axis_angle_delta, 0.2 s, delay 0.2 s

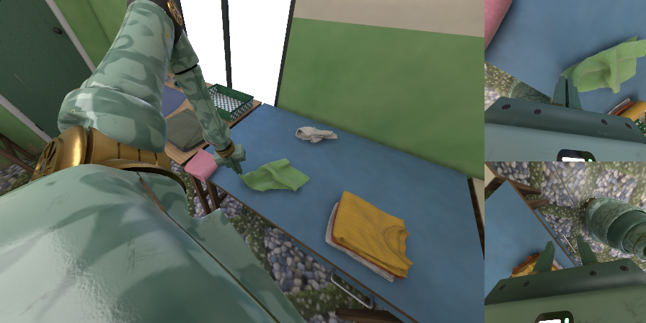R 383 -256 934, -2 0 -100, -100 7 2, 43. L 357 395 848, 26 -22 -94, 74 -58 34, 2. Base. Head 52 49. Camera 112 62 1377, 41 52 -75, 78 -62 0

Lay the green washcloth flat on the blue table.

right position: 0.0 0.0 0.0
left position: -0.2 -0.4 0.0; rotation: 0.66 0.59 -0.46 0.1; gripper: 0.0
base: 0.0 0.4 0.6
